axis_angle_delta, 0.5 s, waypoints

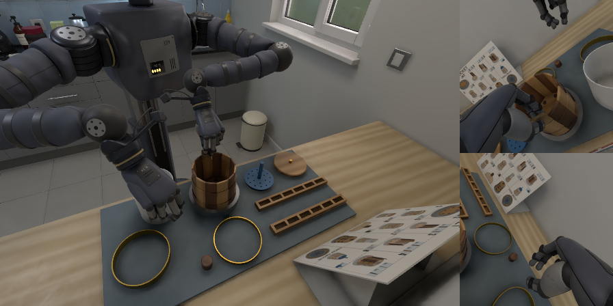R 519 -273 1101, 0 0 -100, 99 17 0, 18, tips 15 31 125, 24 63 126, 6 64 125, -10 40 66, -21 40 59. L 393 -46 1057, 3 -2 -100, -95 30 -3, 3, tips 15 -37 124, 24 -54 126, 7 -55 125, -10 -43 56, -22 -42 51. Base. Camera 802 -388 1530, -50 55 -67, 72 70 5

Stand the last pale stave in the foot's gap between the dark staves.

right position: 0.0 0.0 0.0; gripper: 1.8; thumb: 0.0 -0.1 0.0; index: 0.0 0.0 0.0; middle: 0.0 0.0 0.0; little: 0.0 0.0 -0.1
left position: 0.0 0.0 -2.1; gripper: 0.0; thumb: 0.1 -0.9 -0.3; index: -0.1 0.5 -0.2; middle: -0.1 0.5 -0.2; ring: 0.0 0.1 0.0; little: 0.1 0.1 0.0
base: 0.0 0.0 0.0
